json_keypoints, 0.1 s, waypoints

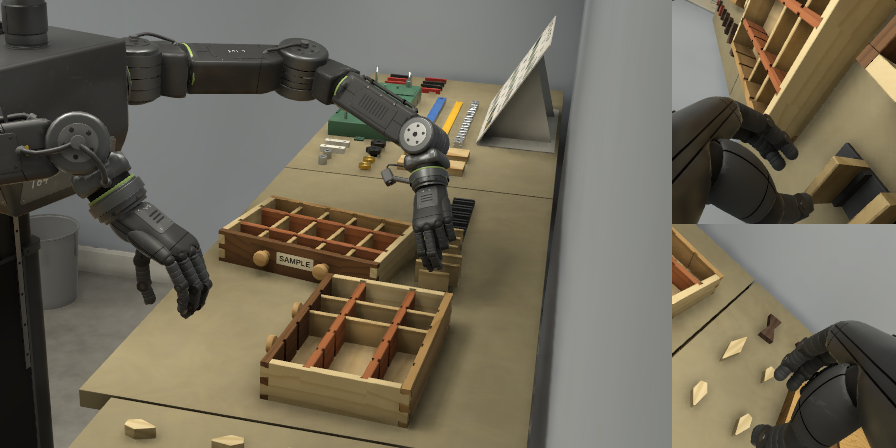R 522 -253 218, 0 0 -100, 96 27 0, 39, tips 13 14 104, 18 65 106, 3 65 105, -10 65 103, -23 67 91. L 600 331 71, 33 9 -94, -27 96 0, 28, tips 13 -19 105, 20 -59 105, 5 -59 105, -9 -34 55, -18 -33 50. Base. Camera 1162 -1037 720, -45 81 -38, 87 50 4
{"right": {"points": [522.3, -254.1, 337.9, 494.2, -261.5, 217.8, 550.6, -245.5, 218.0], "thumb": [12.5, 13.6, 104.3], "index": [17.8, 64.8, 105.6], "middle": [2.9, 65.0, 105.4], "ring": [-10.5, 65.5, 102.6], "little": [-23.0, 67.1, 91.3]}, "left": {"points": [559.8, 320.2, 183.7, 593.3, 353.8, 71.0, 606.1, 308.0, 71.2], "thumb": [12.8, -19.2, 104.5], "index": [20.2, -59.4, 105.1], "middle": [5.4, -59.4, 104.9], "ring": [-8.6, -34.0, 55.2], "little": [-17.7, -32.9, 49.7]}, "base": [0.0, 0.0, 0.000]}

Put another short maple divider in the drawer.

{"right": {"points": [522.4, -254.4, 337.6, 494.0, -261.9, 217.6, 550.9, -245.5, 217.7], "thumb": [12.4, 13.8, 104.3], "index": [17.8, 65.1, 105.6], "middle": [2.9, 64.1, 105.4], "ring": [-10.4, 65.5, 102.5]}, "left": {"points": [559.0, 325.1, 176.7, 592.1, 358.9, 63.9, 604.9, 313.5, 64.0], "thumb": [12.8, -18.5, 104.5], "index": [20.2, -60.4, 105.4], "middle": [5.3, -58.6, 104.9], "ring": [-8.8, -34.0, 54.4], "little": [-17.4, -33.0, 49.9]}, "base": [0.0, 0.1, 0.000]}
